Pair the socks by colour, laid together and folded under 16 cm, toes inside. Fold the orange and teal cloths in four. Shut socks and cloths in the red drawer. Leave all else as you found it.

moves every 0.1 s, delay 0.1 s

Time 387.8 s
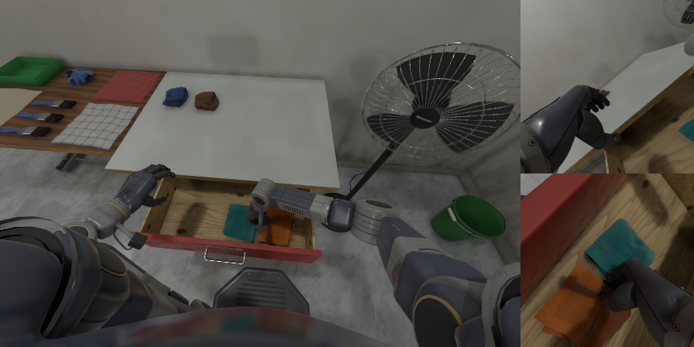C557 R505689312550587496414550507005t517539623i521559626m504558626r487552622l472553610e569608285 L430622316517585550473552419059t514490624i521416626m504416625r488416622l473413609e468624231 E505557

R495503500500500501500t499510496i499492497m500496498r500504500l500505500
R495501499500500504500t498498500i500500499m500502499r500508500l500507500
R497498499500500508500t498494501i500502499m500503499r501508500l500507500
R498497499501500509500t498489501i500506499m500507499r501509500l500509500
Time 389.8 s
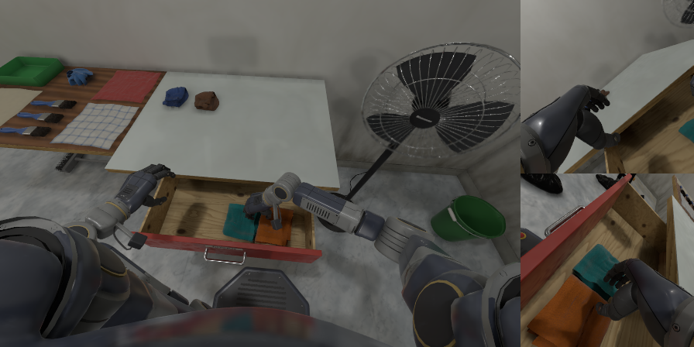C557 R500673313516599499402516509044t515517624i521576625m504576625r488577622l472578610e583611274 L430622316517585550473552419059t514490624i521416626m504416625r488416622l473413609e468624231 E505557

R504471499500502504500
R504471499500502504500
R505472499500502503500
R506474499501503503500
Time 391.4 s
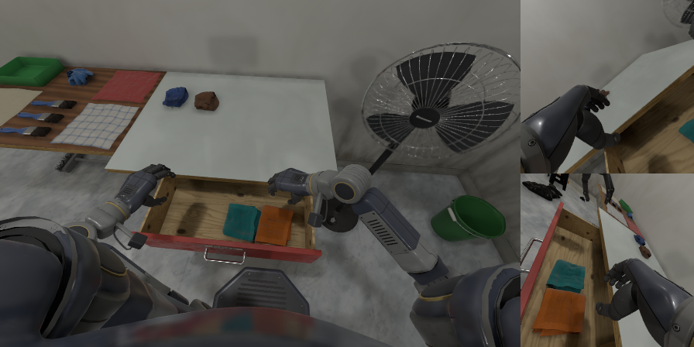C557 R518633314488599509416485552044t515517624i521576625m504577625r488577622l472578610e597613247 L430622316517585550473552419059t514490624i521416626m504416625r488416622l473413609e468624231 E505557

R512489500502509503500
R509492499501507502500
R506495499500504502500
R502498499500502501500
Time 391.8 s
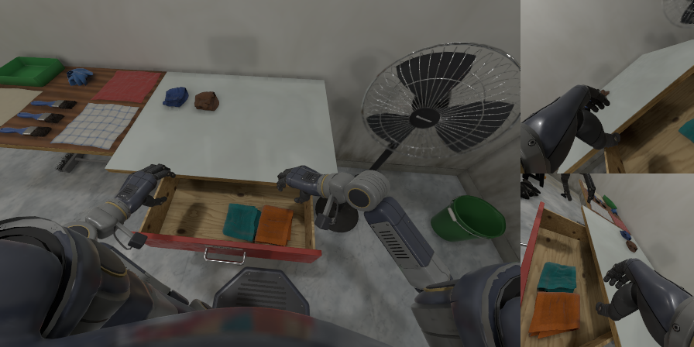C557 R523628314484598513424479562044t515517624i521576625m504577625r488577622l472578610e597614239 L430622316517585550473552419059t514490624i521416626m504416625r488416622l473413609e468624231 E505557

hold
hold
hold
B501502500
B503509500
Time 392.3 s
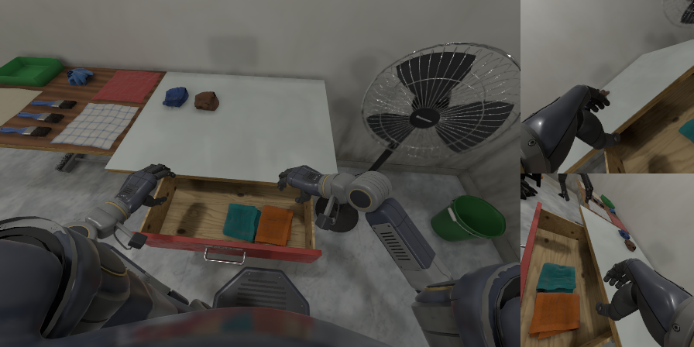C557 R523628314484598513425479563044t515517624i521576625m504577625r488577622l472578610e597614238 L430622316517585550473552419059t514490624i521416626m504416625r488416622l473413609e468624231 E505557

B506520500
B509530500
B513539500
B515547500
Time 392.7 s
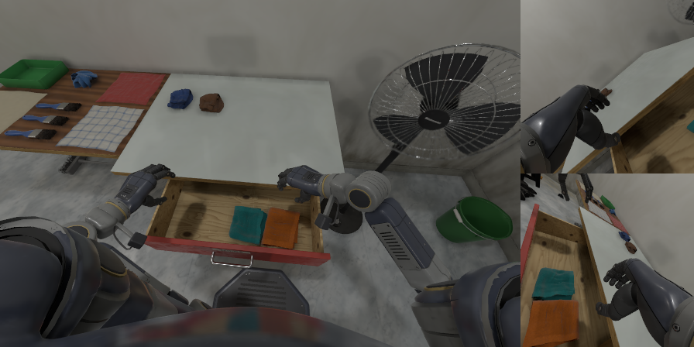C557 R522628315483598513425479563044t515517624i521576625m504577625r488577622l472578610e598614238 L429622316516585550473552419059t514490624i521416626m504416625r488416622l473413609e469624231 E505557

B517554500
B518559500
B520562499
B520563499
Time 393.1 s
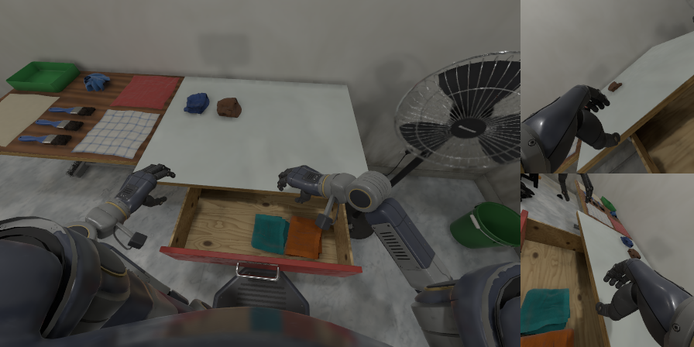C557 R523628314484598513425479563044t515517624i521576625m504577625r488577622l472578610e600614237 L430622316517585550473552419059t514490624i521416626m504416625r488416622l473413609e471624230 E505557

B520563500
B520562500
B519558500
B517553500
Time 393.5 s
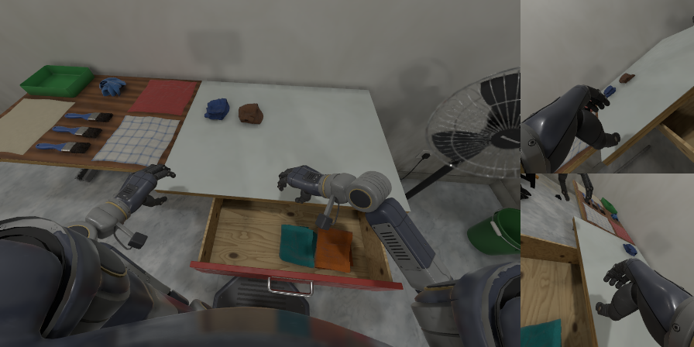C557 R523628314484598513425479563044t515517624i521576625m504577625r488577622l472578610e600614236 L430622316517585550473552419059t514490624i521416626m504416625r488416622l473413609e471624230 E505557

B514546500
L502499498501500500500 B512539500
B509529500
B506520500
